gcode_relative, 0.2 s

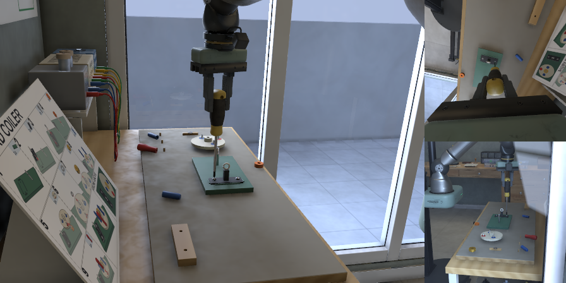R 508 -289 214, 0 0 -100, 95 32 0, 31. Base. Camera 702 558 429, -20 -92 -32, -98 20 3

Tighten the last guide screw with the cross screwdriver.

G91 G1 X-1.2 Y0.8 Z-0.7 A-0.1 B0.0 C23.6 S22.2
